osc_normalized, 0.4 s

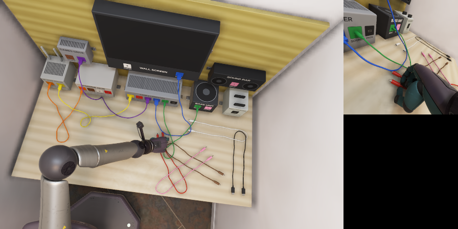R 558 -289 -1, 24 6 -97, 25 -97 0, 6, tips 18 32 106, 18 62 107, 7 44 74, -10 40 66, -22 39 60. Base. Camera 310 -265 1158, 33 -6 -94, 12 -99 11

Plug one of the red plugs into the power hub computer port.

[0.039, 0.011, -0.003, 0.000, 0.000, 0.000, 0.87, 0.000, 0.000, 0.000, 0.000, 0.000, 0.000, 0.000, 0.000, 0.000, 0.000, 0.000, 0.000, 0.000, 0.000, 0.000, 0.000, 0.000, 0.000]
